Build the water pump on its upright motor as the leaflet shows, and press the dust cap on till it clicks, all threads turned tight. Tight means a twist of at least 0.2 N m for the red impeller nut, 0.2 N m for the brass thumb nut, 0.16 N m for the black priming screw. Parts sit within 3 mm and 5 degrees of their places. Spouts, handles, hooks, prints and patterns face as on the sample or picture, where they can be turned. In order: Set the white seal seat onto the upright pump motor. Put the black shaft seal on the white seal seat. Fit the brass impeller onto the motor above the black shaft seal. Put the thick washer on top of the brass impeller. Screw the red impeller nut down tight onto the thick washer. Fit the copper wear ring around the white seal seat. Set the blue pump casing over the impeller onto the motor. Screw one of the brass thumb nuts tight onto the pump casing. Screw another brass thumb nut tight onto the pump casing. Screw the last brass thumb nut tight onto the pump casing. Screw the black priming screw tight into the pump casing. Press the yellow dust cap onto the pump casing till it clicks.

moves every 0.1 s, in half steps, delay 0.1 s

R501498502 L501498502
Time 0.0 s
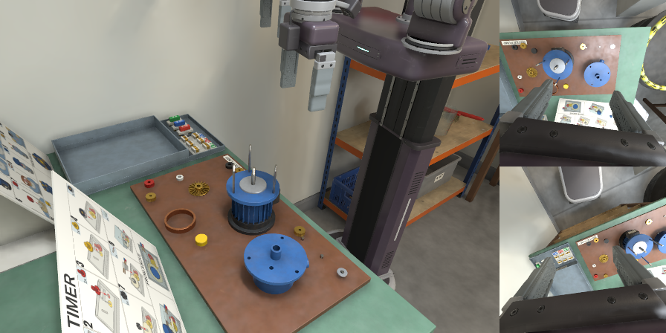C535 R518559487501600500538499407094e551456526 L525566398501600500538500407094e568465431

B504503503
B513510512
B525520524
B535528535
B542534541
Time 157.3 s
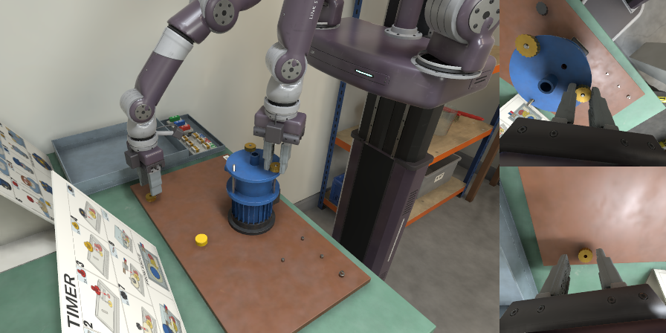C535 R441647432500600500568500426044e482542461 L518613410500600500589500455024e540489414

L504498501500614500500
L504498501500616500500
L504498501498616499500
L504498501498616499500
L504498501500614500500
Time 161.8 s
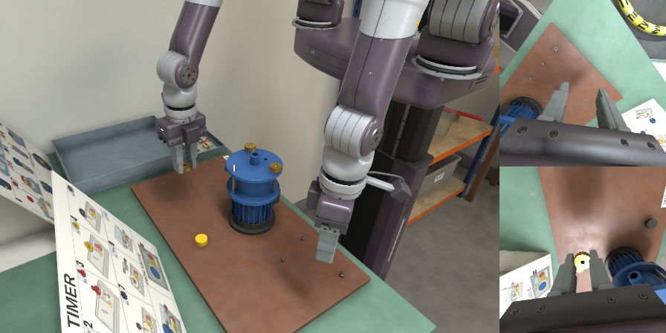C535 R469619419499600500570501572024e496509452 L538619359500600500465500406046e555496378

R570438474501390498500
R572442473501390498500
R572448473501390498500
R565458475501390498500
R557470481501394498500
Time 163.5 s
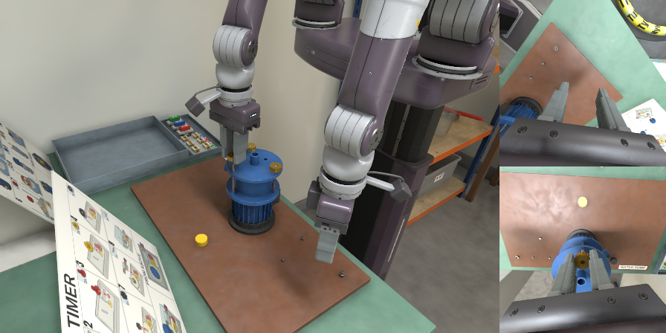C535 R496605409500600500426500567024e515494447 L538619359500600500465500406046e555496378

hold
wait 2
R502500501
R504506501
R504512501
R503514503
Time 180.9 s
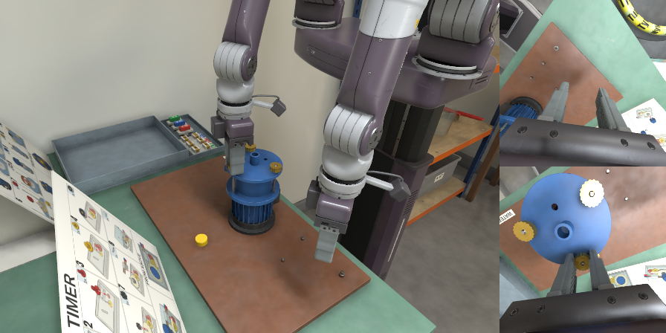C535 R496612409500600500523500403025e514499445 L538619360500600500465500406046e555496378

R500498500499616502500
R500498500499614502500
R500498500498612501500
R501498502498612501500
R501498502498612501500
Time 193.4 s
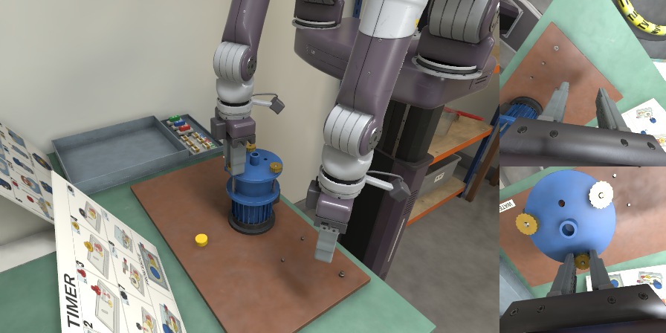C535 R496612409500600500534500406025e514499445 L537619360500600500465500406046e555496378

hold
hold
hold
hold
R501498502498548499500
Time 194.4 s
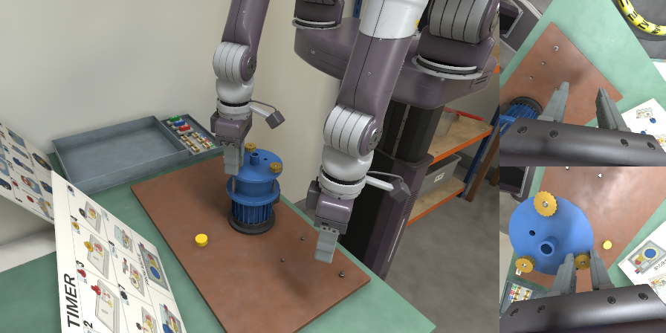C535 R496612409501600500462501407025e514499445 L537619360500600500465500406046e555496378

R501498502500614500500
R499498502500610500500
R501498504500570500500
hold
hold
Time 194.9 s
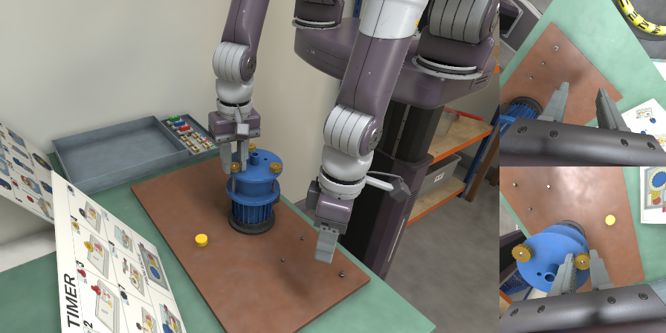C535 R496612409501600500407501464025e514499445 L537619360500600500465500406046e555496378

hold
R501498502500502500510
hold
R501492502
R501484502498498499500
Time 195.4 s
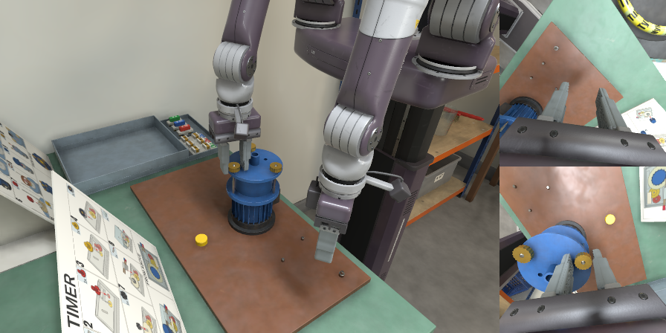C535 R496612409501600501406501465034e514499445 L538619360500600500465500406046e555496378

R503472503498478499500
R510464503500454500504
R524466503500426500500
R540472505500406500500
R557480506500396500500
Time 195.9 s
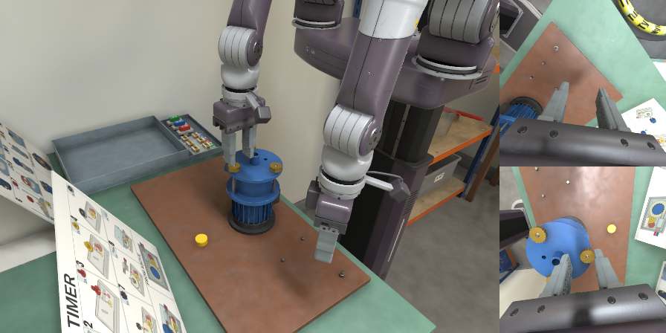C535 R500605409501600500428500430038e517493447 L537619360500600500465500406046e555496378

R565490504500394500500
R566500502500392500500
R559508505501394498500
R546518505501394498500
R532526503501398498500
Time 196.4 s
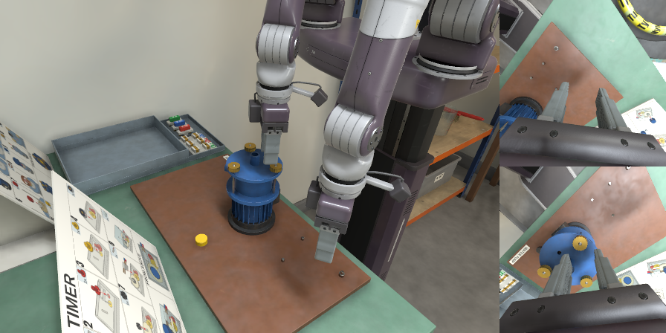C535 R516604409500600500518500402038e526489446 L538619360500600500465500406046e555496378

R518532503500414500500
R508530502500438500500
R503522503500466500500
R501512504
R501504504
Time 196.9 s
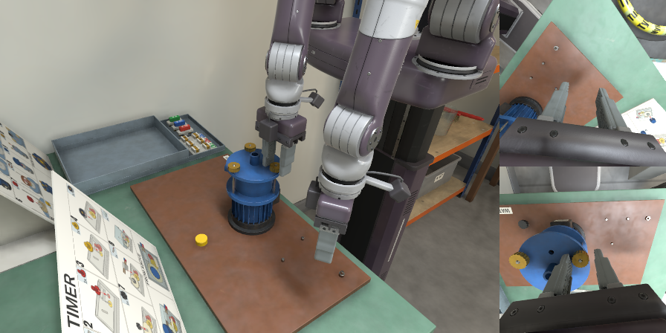C535 R519612409500600500569500428038e528494443 L537619359500600500465500406046e555496378

R501500504498502499462
hold
R499498502500500500500
hold
R504498499500508500500
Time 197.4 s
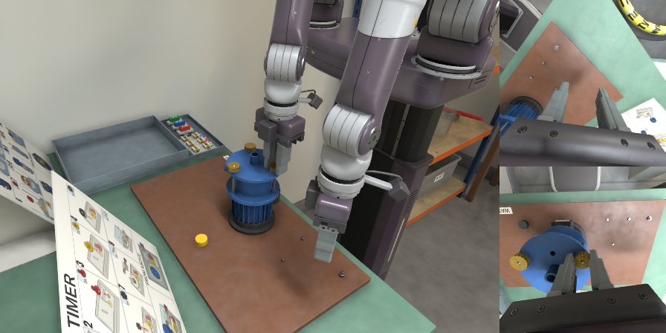C535 R518612410500600500569500428025e528495443 L537619360500600500465500406046e555496378

R504498499500546500500
R504498499500588500500
R504498499498610499500
R503498497498618499500
R503498497498618499500
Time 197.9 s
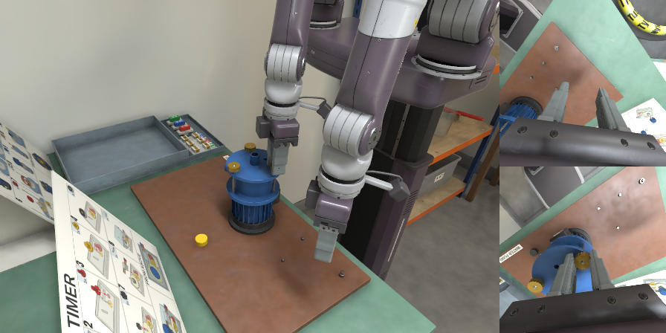C535 R519612410501600500513500401025e528495443 L537619360500600500465500406046e555496378

R501498496499616502500
R501498498499616502500
R501498498498616499500
R500498500498618499500
R499498502499610502500
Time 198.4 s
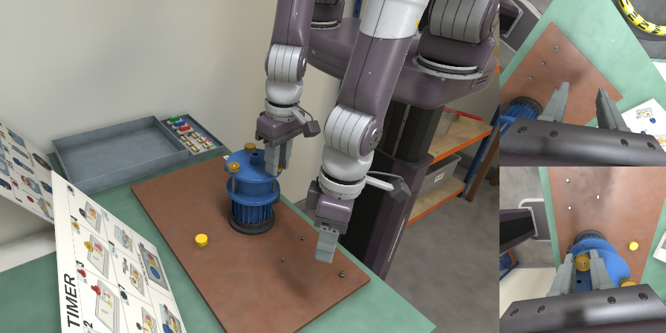C535 R519612409501600500420501440025e528495443 L538619359500600500465500406046e555496378

R499498504499566502500
R501498504500528500500
hold
hold
hold
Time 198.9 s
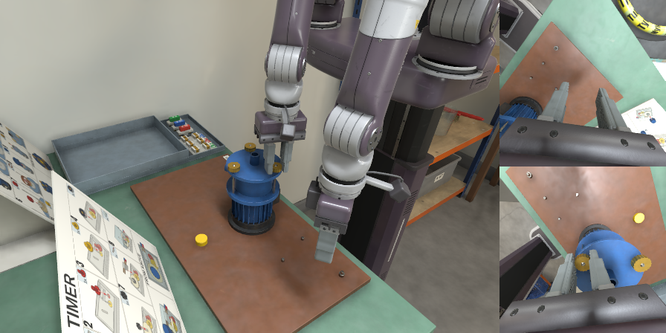C535 R519612409500600500403500476025e528495443 L537619359500600500465500406046e555496378

hold
R501498502500500500510
hold
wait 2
R499490504
R499476504
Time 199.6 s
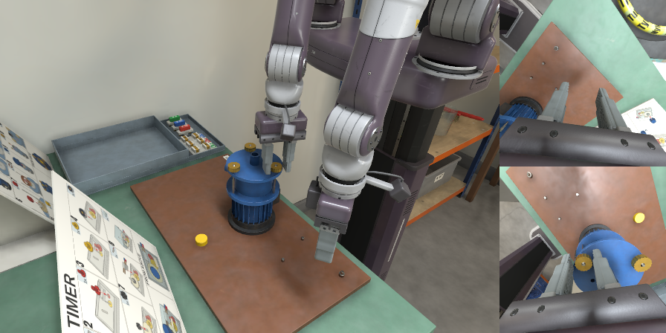C535 R519612409500600500403500476035e528495443 L538619360500600500465500406046e555496378

R497460512500492500500
R491444523500474500500
R483444545500454500507
R471452571500434500500
R464470589500422500500
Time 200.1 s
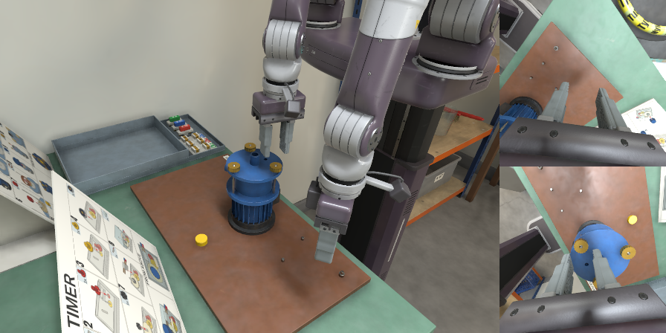C535 R517601414500600500409500459039e527485449 L538619359500600500465500406046e555496378

R459486599500416500500
R459508600502416501500
R460528595502416501500
R466550584502416501500
R474572569502414501500
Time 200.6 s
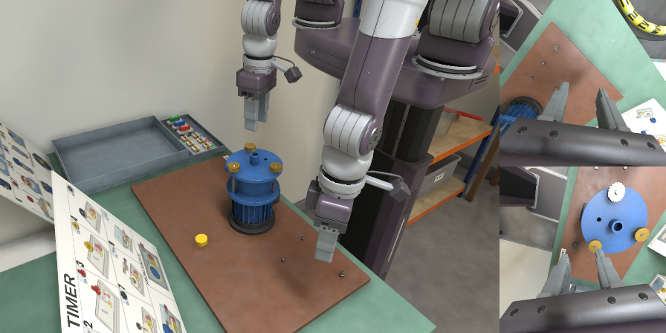C535 R506600438501600499461499408042e520479462 L537619360500600500465500406046e555496378

R482588549500416500500
R488600534500416500500
R494604521499416502500
R501604513499416502500
R502596509498424501500
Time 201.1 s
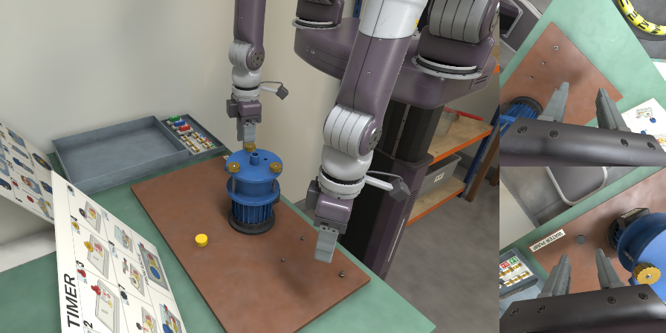C535 R501624449501600500536500407042e508498459 L537619360500600500465500406046e555496378

R502580507498442499500
R503560503498462499500
R501538502
R501520502499496502500
R501508502e535516539
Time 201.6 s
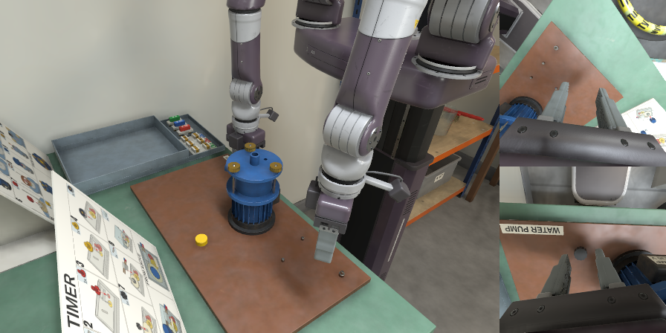C535 R501643450501600500574499432042e503517454 L537619360500600500465500406046e555496378

Re531508536 Le497502497
hold
hold
hold
R500498500
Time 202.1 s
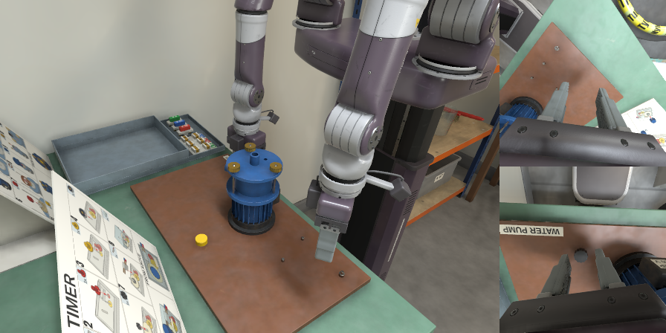C535 R501644450500600500574500432042e508519459 L538619360500600500465500406046e555496378

hold
R499500502
R495504503
R493510502
R495516503
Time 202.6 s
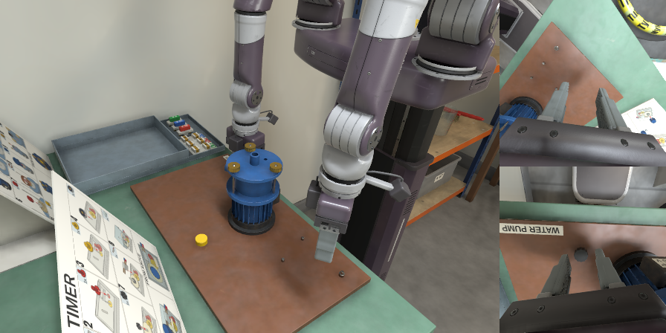C535 R501645450500600500574500432042e507519459 L538619360500600500465500406046e555496378

R498520501
R499520502
R499516502
R501514502
R501510502
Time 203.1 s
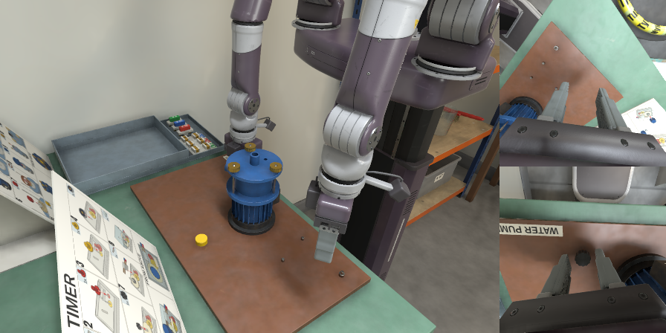C535 R500650450501600500574500432042e506524459 L537619360500600500465500406046e555496378

R502504501
hold
R501500502
R499500502500500500460
R499500502500500500460
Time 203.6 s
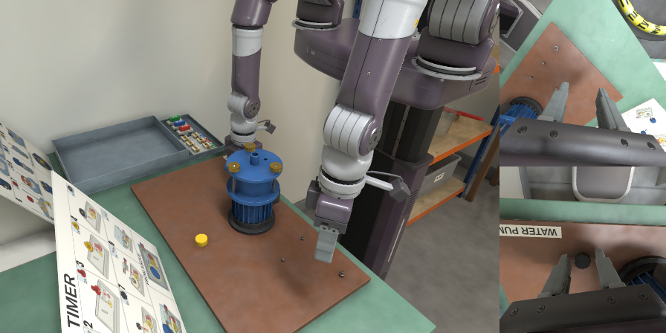C535 R500651450501600500574500432042e506526459 L537619360500600500465500406046e555496378

R501498502498500499467
hold
R501496502
R501486502
R500468500
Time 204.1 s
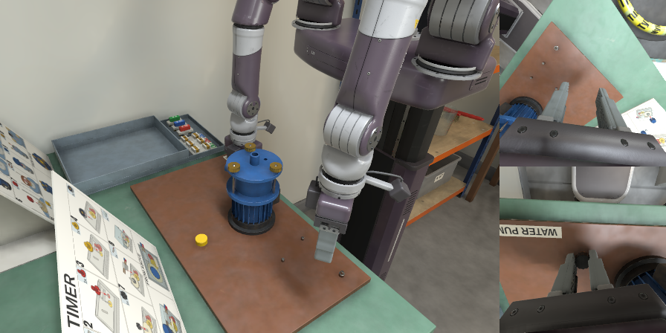C535 R500651450501600500574499432023e507526461 L537619360500600500465500406046e555496378

R500442500502498501500e495442490 Le502500501
R500418500
R502402501500496500500
R502396501500494500500
R503394497
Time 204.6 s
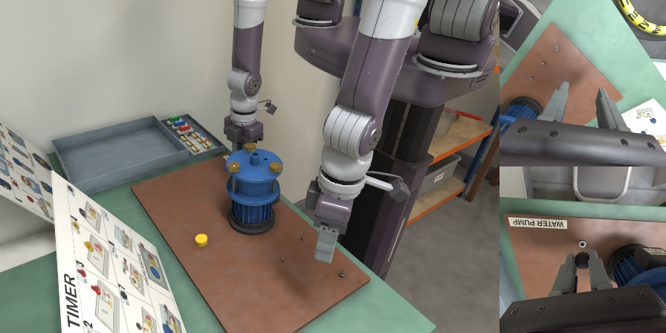C535 R500634450500600499575500434023e509509461 L537619360500600500465500406046e555496378

R505396491502496499500
R510398480502494499500
R516406467501494498500
R523424448500494500500
R532448432
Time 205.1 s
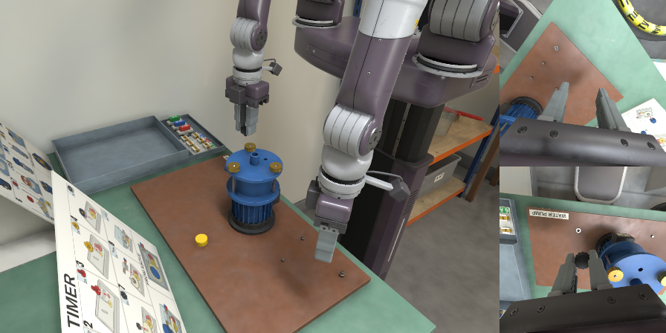C535 R502607446500600500578500437023e518486468 L537619360500600500465500406046e555496378

R538478417501496498500
R541502414499494498500
R539520424
R530526440498496499500
R518524466
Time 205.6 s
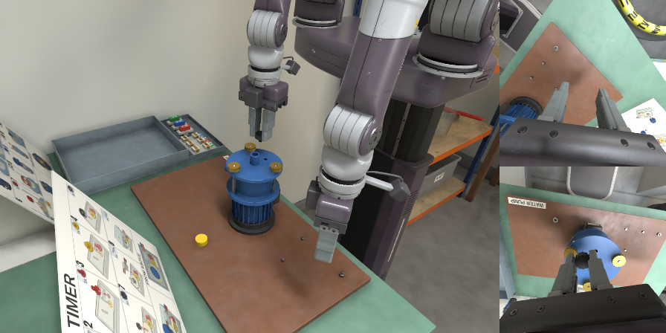C535 R511603426500600500581500441023e525487459 L537619359500600500465500406046e555496378

R511520484
R505512497
hold
hold
hold
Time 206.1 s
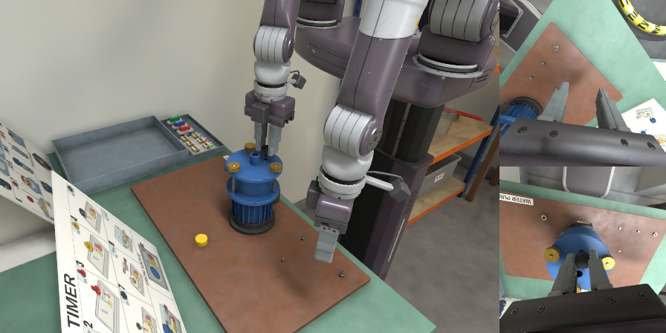C535 R514607421501600500581499442023e526491454 L537619360500600500465500406046e555496378

R499502504
R500508506
R500512506
R500514506
R501514504
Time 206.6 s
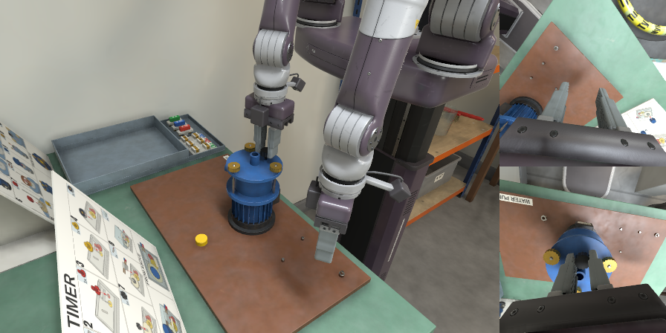C535 R513609421501600500581500442023e526492454 L537619360500600500465500406046e555496378

R501512502
R501510502499520502500
R499510502500554500500
R499506502500580500500
R499506502500588500500
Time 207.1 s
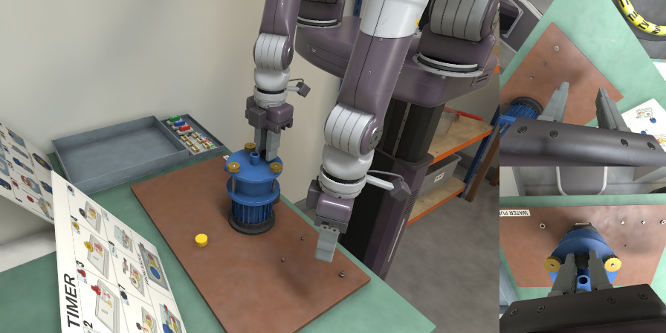C535 R514611421500600500564500423023e525493453 L538619360500600500465500406046e555496378

R499504502500588500500
R499504502500588500500
R499504502500568500500
R499504502500534500500
R499504502500510500500
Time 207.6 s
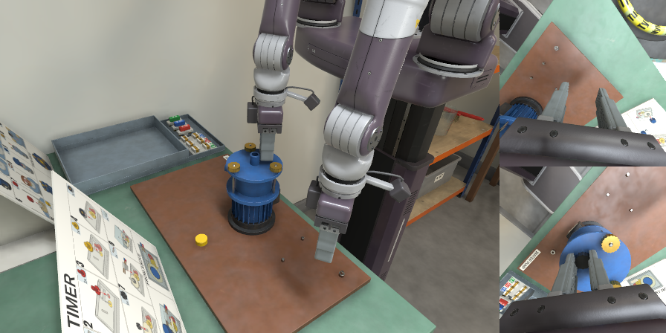C535 R514611421501600500499500400023e525493453 L538619360500600500465500406046e555496378

hold
hold
R499498502
hold
hold
hold
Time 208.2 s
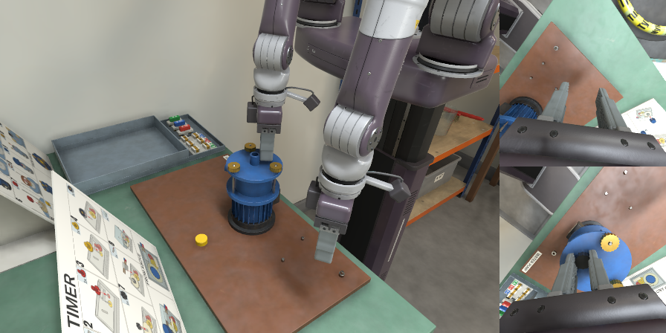C535 R514611421501600500497500400023e525493453 L537619360500600500465500406046e555496378

R501498502
hold
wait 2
R501502502500454500510
R499504502500408500507
R499504502500388500500
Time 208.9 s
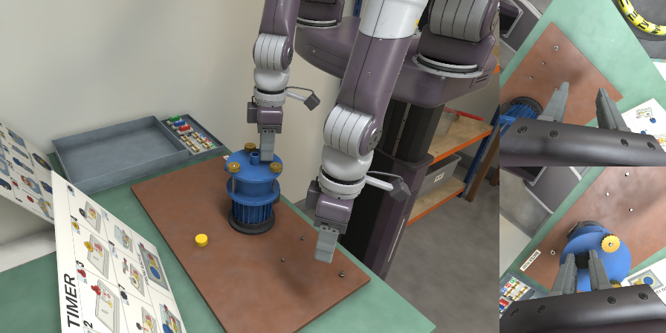C535 R514611421500600500510500400028e525493453 L537619360500600500465500406046e555496378

R499500502500388500500
R501498504500388500500
R501498504500394500500
R501498502500432500500
R501498502500482500470
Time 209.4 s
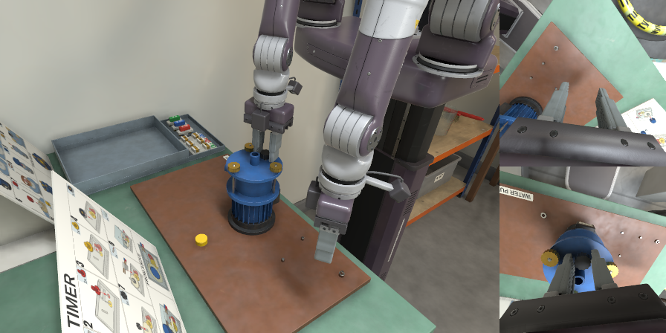C535 R513612421500600500590500456030e525493452 L537619360500600500465500406046e555496378

R501498502500542500500
R501500502500590500500
R501498502500610500500
R501498502499612502500
R501498502499614502500
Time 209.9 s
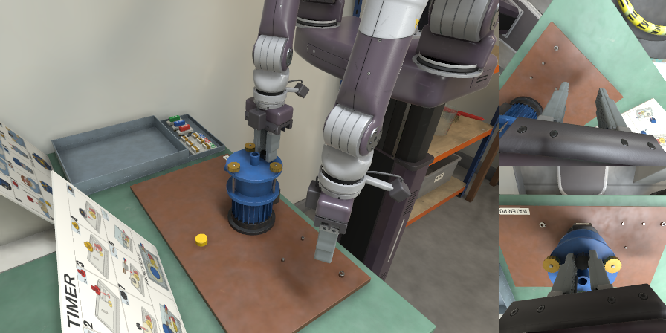C535 R513612421501600500564500423023e525493452 L537619360500600500465500406046e555496378

R501498502500606500500
R501498502500566500500
R501498502500516500510
R501498502500458500507
R501498502500412500500
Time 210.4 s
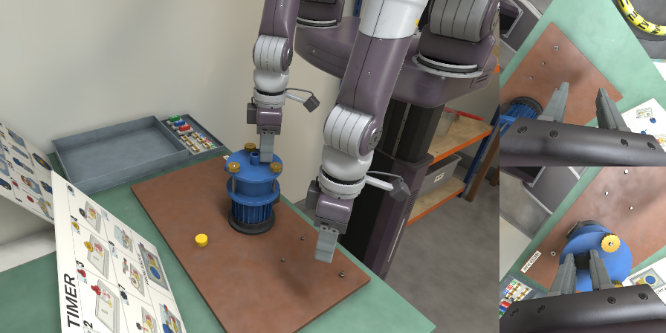C535 R513612421500600500499500400033e525493452 L537619360500600500465500406046e555496378

R501500502500390500500
R501500502500388500500
R501498504500386500500e502504507 Le498500499
R501498504500394500500
R499498502500434500500
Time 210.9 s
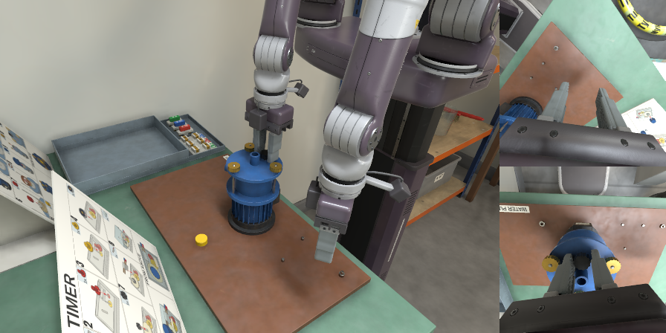C535 R514612421500600500580500440030e525493452 L537619359500600500465500406046e555496378

R499498502500484500470
R501500502500542500500
R501500502500588500500
R501500502500610500500
R501500502500614500500
